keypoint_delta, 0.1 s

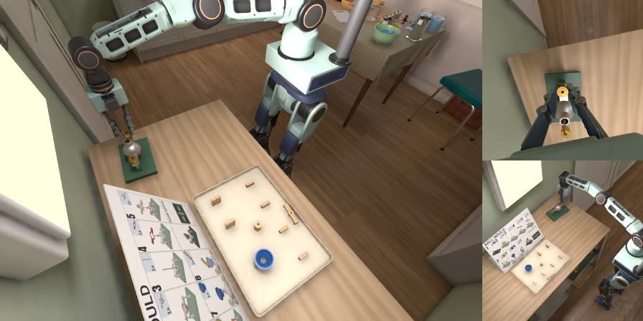R -398 592 562, -2 100 -1, 80 2 59, 25. Base. Camera 695, 2 80 60, 100 -3 0

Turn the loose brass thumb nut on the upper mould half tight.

R499500501517500523484499476 B500500500
